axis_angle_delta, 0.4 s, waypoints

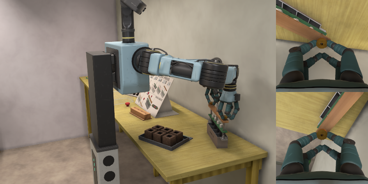R 455 -273 180, 0 0 -100, 95 30 0, 19, tips 18 -18 130, 19 18 130, -19 6 126, -19 -4 125. L 550 -24 180, 1 0 -100, -14 99 0, 19, tips 19 17 130, 19 -18 131, -19 -5 126, -19 5 126. Base. Camera -352 -1272 622, 32 92 -24, 94 -34 -4

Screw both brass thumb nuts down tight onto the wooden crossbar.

right position: -1.4 0.2 0.0; rotation: 0.00 0.00 -1.00 42.2; gripper: 0.5; thumb: 0.1 2.3 -1.0; index: 0.0 -3.5 -2.0; middle: 0.0 -2.0 -1.2; ring: 0.0 2.0 -1.2
left position: -0.3 -1.2 0.0; rotation: 0.00 0.00 -1.00 42.0; gripper: 0.4; thumb: 0.0 -1.3 -0.5; index: 0.0 2.3 -1.0; middle: 0.0 0.6 -0.3; ring: 0.0 -0.6 -0.3
base: 0.0 0.0 0.0
